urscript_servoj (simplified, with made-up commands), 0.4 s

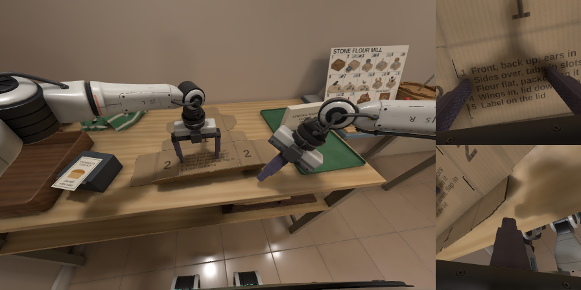R joints 109 58 -119 116 -68 55 -93, 395 -160 49, -2 43 -90, -65 -69 -31, 0. L joints 96 14 -106 76 -81 77 -114, 515 49 15, 1 0 -100, 10 -100 0, 127. Torso joints 288. Base. Head -3 46. Camera 148 -5 459, 70 -3 -72, -5 -100 0
right: servoj([1.9054, 1.0187, -2.0794, 2.0332, -1.1854, 0.9648, -1.6186])
right: rq_move(255)
left: servoj([1.6688, 0.2376, -1.8560, 1.3300, -1.4178, 1.3379, -1.9829])
left: rq_move(1)
set_torso([0.288])
set_base([0.000, 0.000, 0.0000])
set_head([-0.0509, 0.8039])

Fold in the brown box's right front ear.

right: servoj([1.8890, 1.0338, -2.0729, 2.0155, -1.1834, 0.9873, -1.6758])
left: servoj([1.6405, 0.2347, -1.8711, 1.3243, -1.4282, 1.3164, -1.9960])
left: rq_move(0)
set_base([0.000, 0.000, -0.0001])
